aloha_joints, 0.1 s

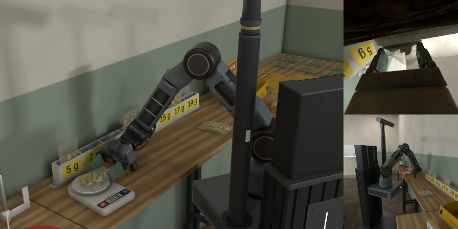R joints -50 36 111 93 64 35, 238 474 50, -51 79 -35, -84 -54 0, 68. Torso joints 386. Base. Camera -973 732 758, 85 -34 -39, -37 -93 0
[-0.873, 0.635, 1.942, 1.625, 1.111, 0.611, 0.73, 0.386, 0.000, 0.000, 0.000]

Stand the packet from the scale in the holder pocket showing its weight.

[-0.892, 0.572, 1.942, 1.533, 1.016, 0.717, 0.72, 0.386, 0.000, 0.000, 0.000]
